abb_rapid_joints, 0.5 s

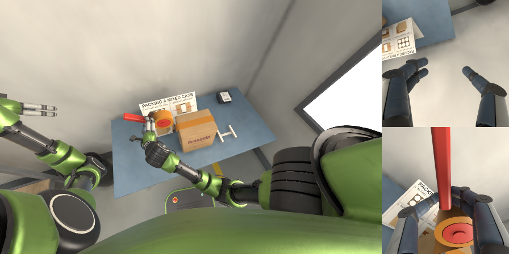R joints -57 2 118 -23 -67 67, 498 152 413, 99 10 -1, 7 -57 82, 16, tips 0 -17 145, 12 16 146, -12 15 145. L joints 39 35 129 -6 -111 -136, 511 518 560, 53 -6 -84, 22 97 6, 66, tips 0 42 146, 12 -41 147, -12 -41 147. Torso joints 683. Base. Camera 101 -9 958, 51 -9 -86, -17 -99 0
T_ROB_R: MoveAbsJ [-57.4,2.0,117.8,-23.4,-66.7,67.2], vmax, fine, tool0;
T_ROB_R: g_MoveTo 15.9;
T_ROB_R: Set_thumb [0.0,-17.3,144.9];
T_ROB_R: Set_index [11.5,16.1,145.7];
T_ROB_R: Set_middle [-11.5,15.2,144.9];
T_ROB_L: MoveAbsJ [39.4,35.4,128.5,-6.0,-111.2,-135.8], vmax, fine, tool0;
T_ROB_L: g_MoveTo 66.2;
T_ROB_L: Set_thumb [0.0,42.4,145.6];
T_ROB_L: Set_index [11.5,-40.9,146.6];
T_ROB_L: Set_middle [-11.5,-41.0,146.6];
Set_torso [683.3];
Set_base [0.0,0.0,0.0];

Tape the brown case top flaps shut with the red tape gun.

T_ROB_R: MoveAbsJ [-63.5,7.6,101.1,-37.4,-73.8,62.3], vmax, fine, tool0;
T_ROB_R: g_MoveTo 1.3;
T_ROB_R: Set_thumb [0.0,3.8,135.5];
T_ROB_R: Set_index [11.5,-1.7,138.5];
T_ROB_R: Set_middle [-11.5,0.2,138.9];
T_ROB_L: MoveAbsJ [39.4,35.4,128.6,-6.1,-111.2,-135.8], vmax, fine, tool0;
T_ROB_L: Set_thumb [0.0,42.5,145.6];
T_ROB_L: Set_index [11.5,-41.7,146.6];
T_ROB_L: Set_middle [-11.5,-41.5,146.3];
Set_base [0.0,-0.1,0.0];
